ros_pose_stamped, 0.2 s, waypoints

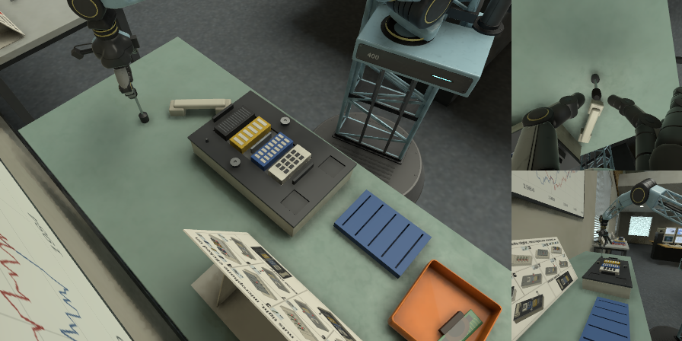R 621 -632 160, -3 -3 -100, -70 -71 4, 40, tips 0 -33 176, 30 125 156, 0 30 178, -30 125 157. Base. Camera 1115 102 899, -46 -30 -84, -50 87 -3
pose: {position: {x: 0.6215, y: -0.6317, z: 0.1604}, orientation: {x: 0.924, y: -0.381, z: -0.007, w: 0.019}}
gripper: {position: 0.0397}
thumb: {thumb_x: 0.0000, thumb_y: -0.0332, thumb_z: 0.1756}
index: {index_x: 0.0303, index_y: 0.1252, index_z: 0.1564}
middle: {middle_x: 0.0000, middle_y: 0.0299, middle_z: 0.1779}
ring: {ring_x: -0.0303, ring_y: 0.1251, ring_z: 0.1566}
base: {forward: 0.0000, left: 0.0000, turn_left: 0.000}

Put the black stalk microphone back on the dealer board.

pose: {position: {x: 0.6216, y: -0.6319, z: 0.1391}, orientation: {x: 0.924, y: -0.381, z: -0.008, w: 0.018}}
gripper: {position: 0.0320}
thumb: {thumb_x: 0.0000, thumb_y: -0.0291, thumb_z: 0.1756}
index: {index_x: 0.0303, index_y: 0.1251, index_z: 0.1565}
middle: {middle_x: 0.0000, middle_y: 0.0249, middle_z: 0.1779}
ring: {ring_x: -0.0303, ring_y: 0.1256, ring_z: 0.1561}
